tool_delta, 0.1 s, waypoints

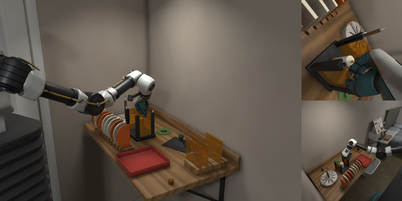R -38 525 1404, 31 94 12, -60 9 80, 0, tips 17 42 123, 21 57 124, 4 55 122, -10 40 66, -22 39 60. Base. Camera 666, 0 30 95, 100 1 0

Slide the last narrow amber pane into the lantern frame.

R500500501t500498500i500502500m500502500r500500500l500500501 B500500500
